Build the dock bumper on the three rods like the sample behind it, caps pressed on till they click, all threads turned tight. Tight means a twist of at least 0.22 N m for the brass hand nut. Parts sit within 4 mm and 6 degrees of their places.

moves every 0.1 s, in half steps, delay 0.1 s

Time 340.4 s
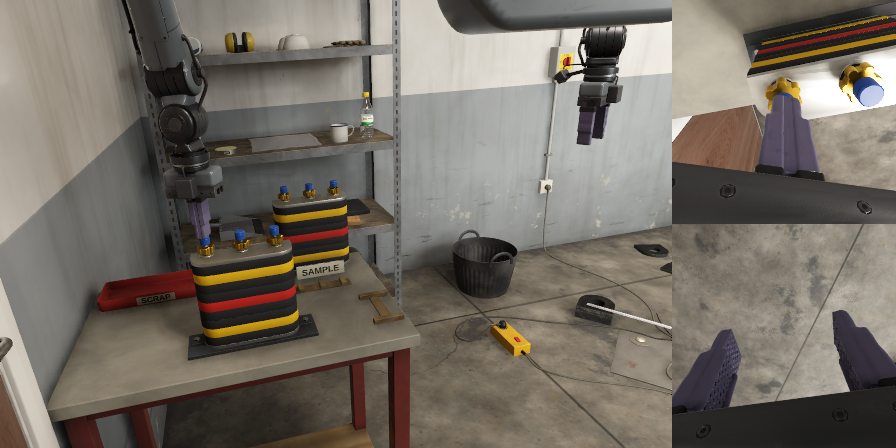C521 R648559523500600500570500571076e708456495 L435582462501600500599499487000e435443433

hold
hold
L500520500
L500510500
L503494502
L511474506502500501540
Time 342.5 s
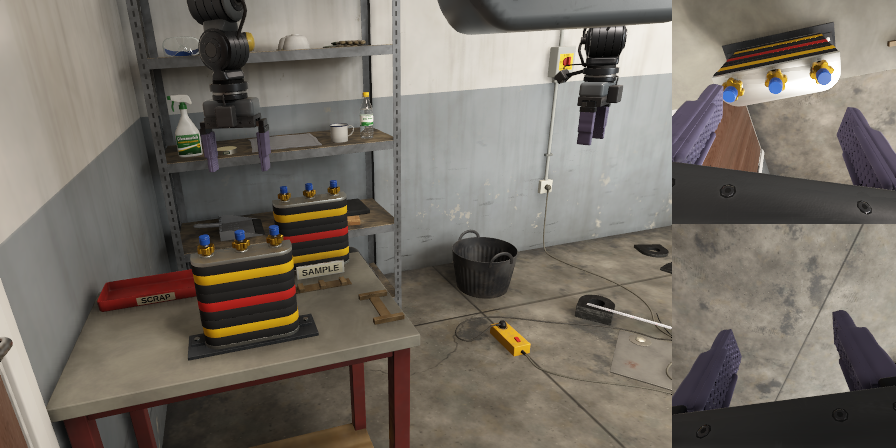C521 R648559523500600500570500571076e708456495 L454553474500600500599500487094e443420434

hold
hold
hold
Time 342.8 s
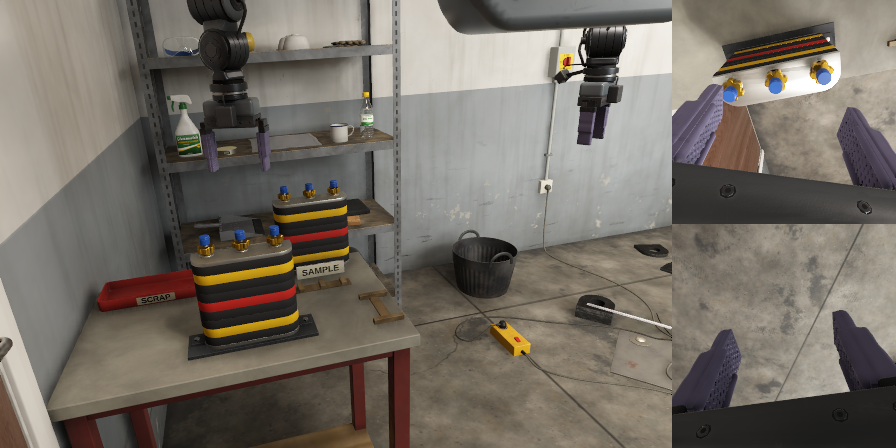C521 R648559523500600500570500571076e708456495 L454553474500600500599500487094e443420434

done
